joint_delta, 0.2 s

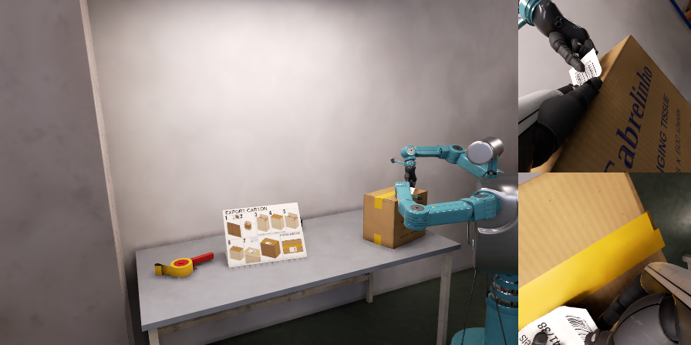R joints 130 23 -105 75 138 -91 140, 511 -45 1061, -20 79 -57, -19 -61 -77, 0, tips 17 40 124, 17 49 125, 6 45 62. L joints 96 55 -74 119 94 -45 -4, 493 88 984, 13 -29 -95, -39 87 -32, 33, tips 55 -104 75, 26 -146 93, 4 -157 97. Torso joints 205. Base. Camera -192 1938 1607, 67 -71 -21, -73 -68 -5

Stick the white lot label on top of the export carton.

R500500501498501499498500t501507498i501493498m500500500 L512478485488499457500485t500500500i504512513m505516516 B500500500
